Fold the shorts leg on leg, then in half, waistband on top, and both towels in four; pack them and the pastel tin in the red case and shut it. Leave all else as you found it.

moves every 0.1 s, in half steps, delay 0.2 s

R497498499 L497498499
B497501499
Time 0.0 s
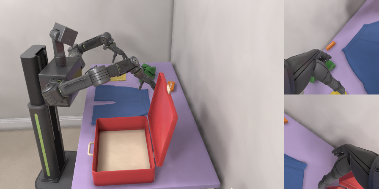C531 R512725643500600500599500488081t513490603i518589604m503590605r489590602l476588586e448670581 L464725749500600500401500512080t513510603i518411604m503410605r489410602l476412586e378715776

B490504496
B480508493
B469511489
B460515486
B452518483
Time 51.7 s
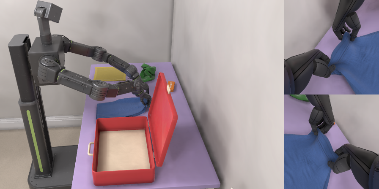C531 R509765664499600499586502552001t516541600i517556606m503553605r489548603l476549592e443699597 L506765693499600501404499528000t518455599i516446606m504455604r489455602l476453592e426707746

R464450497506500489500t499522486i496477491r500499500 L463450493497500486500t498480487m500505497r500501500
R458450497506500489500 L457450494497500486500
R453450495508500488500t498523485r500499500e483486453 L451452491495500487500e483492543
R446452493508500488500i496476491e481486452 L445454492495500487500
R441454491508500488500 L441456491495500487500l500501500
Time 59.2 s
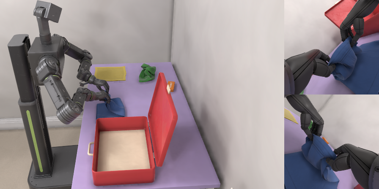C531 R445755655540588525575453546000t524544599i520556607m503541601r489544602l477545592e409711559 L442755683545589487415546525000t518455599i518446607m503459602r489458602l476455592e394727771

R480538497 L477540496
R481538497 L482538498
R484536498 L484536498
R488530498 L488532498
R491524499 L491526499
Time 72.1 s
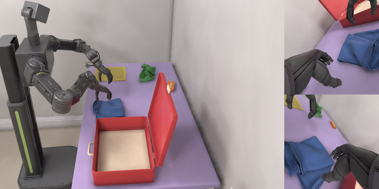C531 R443740643500600500589500546054t513506604i518572605m503573605r489573602l477574592e403694558 L441740701500600499408500539054t512494605i518427605m503427605r489426602l476425592e385704778

L498498501500500500500
hold
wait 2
B501500502
B502499509
B505499519
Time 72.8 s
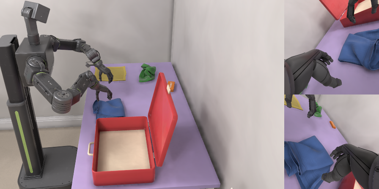C531 R443740643500600500589500546055t513506604i518572605m503573605r489573602l477574592e404694558 L441740702500600500408500538054t512494605i518427605m503427605r489426602l476425592e385704778

L500500500 B508498529
B511498538
B514497547
B516497555
B517496562
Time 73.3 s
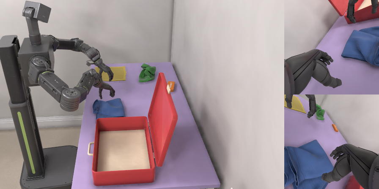C531 R449740654500600500584500555055t513506604i518572605m503573605r489573602l477574592e421694567 L441740712500600500404500529054t512494605i518427605m503427605r489426602l476425592e377704783

B519496569
B521496574
B522496578
B523496580
B523496582
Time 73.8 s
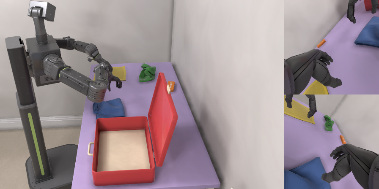C531 R459740683500600500567500574055t513506604i518572605m503573605r489573602l477574592e454694594 L437740738500600500400500505054t512494605i518427605m503427605r489426602l476425592e355704791

B523496582
B523496581
B522495578
B521496575
B520496570
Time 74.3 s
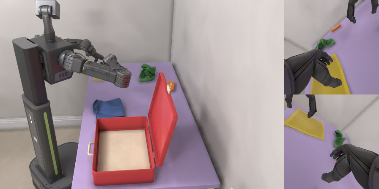C531 R460740721500600500542500591055t513506604i518572605m503573605r489573602l478574592e482694634 L423740766500600500403500474054t512494605i518427605m503427605r489426602l476425592e329704793

B519496565
B516497558
B514497550
B512497541
B509498532
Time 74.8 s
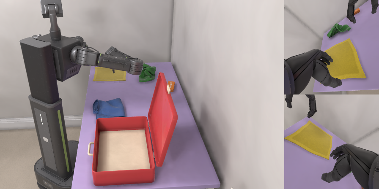C531 R453740751500600500519500598055t513506604i518572605m503573605r489573602l478574592e495694669 L406740786500600500412500452054t512494605i518427605m503427605r489426602l476425592e310704789

B506499522
B503499513
hold
hold
hold
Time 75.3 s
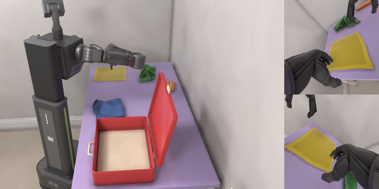C531 R449740761500600500510500599055t513506604i518572605m503573605r489573602l478574592e497694681 L398740792500600500417500444054t512494605i518427605m503427605r489426602l476425592e304704787

hold
hold
R501500513 L504500505500498500500
R501498525 L510498513500494500500t500501500
R504498543 L515500522500492500500t500500499e519492510
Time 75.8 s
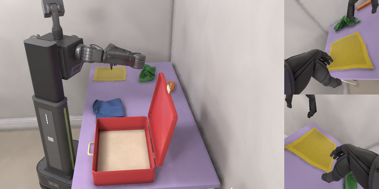C531 R449740761500600500510500599055t513506604i518572605m503573605r489573602l478574592e497694681 L398740791500600500417500444054t512494605i518427605m503427605r489426602l476425592e304704787

R506500554500502500500l499501500 L521500531500488500500t500499500r500501500l500501500e525482514
R507502566 L525502535500486500500t500496500i500503500m500501500e529484514
R508502574t500501500m500499500 L526502539502484499500t500499500i500501500
R510504584 L528506543502484499500
R512504590502502499500r500499500l500499500 L530506548502482499500
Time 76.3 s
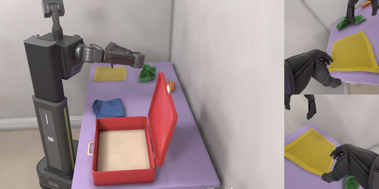C531 R450741771500600500511500599055t513506604i518572605m503573605r489573602l477575592e495695690 L402741797500600499421499438052t512493605i518429605m503428605r489427602l477426592e309702789

R514506596 L531508550500480500500
R516508599i500499500 L530510553500478500500r500501500
R516510601502502499500 L528512554500478500500
R517512603e461504576 L526514554502478499500
R516514601502504499500e457500577 L523518553502480499500
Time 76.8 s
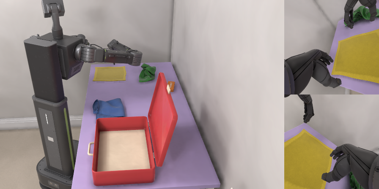C531 R453742790500600500512501599053t513506604i518572605m503572605r489572602l477574592e490697704 L408742807500600499430499428052t512493604i518428605m503428605r489427602l477426592e317704790

R517516598 L521522552502480499500
R518524594502504499500 L519526548502482499500
R518530590502504499500 L518530545502484499500
R518534583 L514534542502486499500
R517538575502504499500 L513536538502486499500e529508497
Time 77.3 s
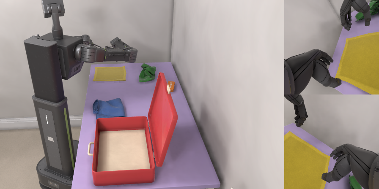C531 R456746811499600499514501599053t513506604i518572605m503572605r489572602l477574592e481698719 L413747818500600500441500419052t512493604i518428605m503428605r489428602l477426592e324706790

R515538565 L510534535502488499500
R514536557 L507530529500490500500
R512532547501502497500 L505526524500490500500
R510526537 L505522517
R506518521 L503514512502494499500
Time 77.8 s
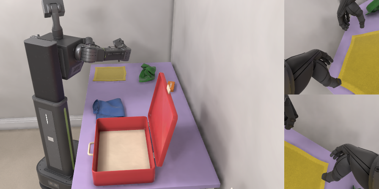C531 R460754825499600499516501599053t513506604i518572605m503572605r489572602l477574592e469700729 L416754826500600500448499415052t512493604i518428605m503428605r489428602l477426592e329708790

R504508509502502499500
hold
hold
hold
R499506496 L499506496
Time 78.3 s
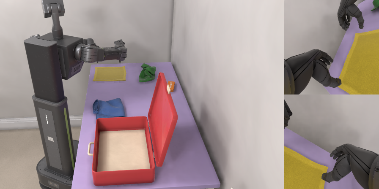C531 R461757829500600500517500599053t513506604i518572605m503572605r489572602l477574592e465701732 L416757828500600500451500413052t512493604i518428605m503428605r489428602l477426592e330708789

R500514496 L499516496498500501500
R500526496 L497526497
R502534495498500501500 L497534499
R502540493 L497540499498500501500
R503544492496500500500 L497544497
